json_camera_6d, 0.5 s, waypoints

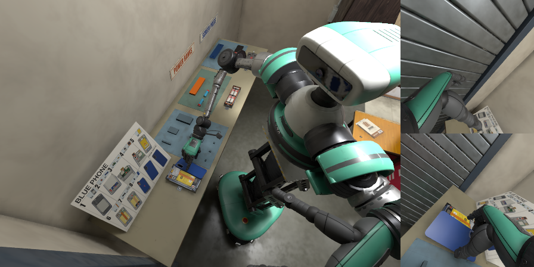R -46 153 1022, -15 78 61, -45 50 -74, 55, tips 15 -2 125, 15 93 127, 6 43 75, -10 40 66, -22 39 60. L 100 140 281, -81 -12 58, 47 -72 51, 96, tips 15 12 123, 21 -106 124, 4 -106 125, -13 -107 122, -28 -104 102. Base. Camera 1000, -2 -55 -83
{"right": {"position": [-0.046, 0.153, 1.022], "rotation": [0.880, 0.385, -0.277, -0.450, 0.496, -0.743], "gripper": 0.055, "thumb": [0.015, -0.002, 0.125], "index": [0.015, 0.093, 0.127], "middle": [0.006, 0.043, 0.075], "ring": [-0.010, 0.040, 0.066], "little": [-0.022, 0.039, 0.060]}, "left": {"position": [0.100, 0.140, 0.281], "rotation": [-0.357, -0.682, -0.638, 0.471, -0.722, 0.508], "gripper": 0.096, "thumb": [0.015, 0.012, 0.123], "index": [0.021, -0.106, 0.124], "middle": [0.004, -0.106, 0.125], "ring": [-0.013, -0.107, 0.122], "little": [-0.028, -0.104, 0.102]}, "base": [0.000, 0.000, 0.000]}

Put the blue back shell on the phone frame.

{"right": {"position": [-0.046, 0.152, 1.024], "rotation": [0.880, 0.375, -0.292, -0.454, 0.479, -0.752], "gripper": 0.056, "thumb": [0.015, -0.002, 0.125], "index": [0.015, 0.099, 0.125], "middle": [0.006, 0.043, 0.075], "ring": [-0.010, 0.040, 0.066], "little": [-0.021, 0.039, 0.060]}, "left": {"position": [0.100, 0.141, 0.281], "rotation": [-0.357, -0.682, -0.638, 0.470, -0.722, 0.508], "gripper": 0.096, "thumb": [0.015, 0.012, 0.123], "index": [0.021, -0.106, 0.124], "middle": [0.004, -0.106, 0.125], "ring": [-0.013, -0.107, 0.122], "little": [-0.028, -0.104, 0.102]}, "base": [0.000, 0.000, 0.000]}
